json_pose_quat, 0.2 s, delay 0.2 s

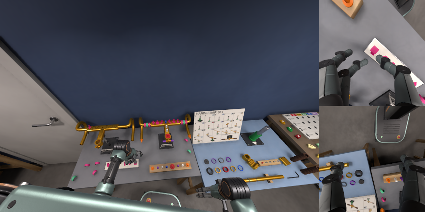R 203 -270 944, -2 2 -100, -6 100 2, 126, tips 0 -75 146, 12 74 147, -12 74 147. L 348 215 866, 0 -12 -99, -75 65 -8, 35, tips 0 18 146, 12 -52 147, -12 -16 146. Base. Head 6 47. Camera 130 8 1693, 68 7 -73, 11 -99 0
{"right": {"position": [0.203, -0.270, 0.944], "rotation": [0.008, 0.031, -0.999, -0.011], "gripper": 0.126, "thumb": [0.000, -0.075, 0.146], "index": [0.012, 0.074, 0.147], "middle": [-0.012, 0.074, 0.147]}, "left": {"position": [0.348, 0.215, 0.866], "rotation": [0.026, 0.413, -0.909, 0.054], "gripper": 0.035, "thumb": [0.000, 0.018, 0.146], "index": [0.012, -0.052, 0.147], "middle": [-0.012, -0.016, 0.146]}, "base": [0.000, 0.000, 0.000], "head": [0.107, 0.822]}

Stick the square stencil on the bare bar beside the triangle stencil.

{"left": {"position": [0.349, 0.213, 0.844], "rotation": [0.027, 0.417, -0.907, 0.058], "index": [0.012, -0.053, 0.147]}}
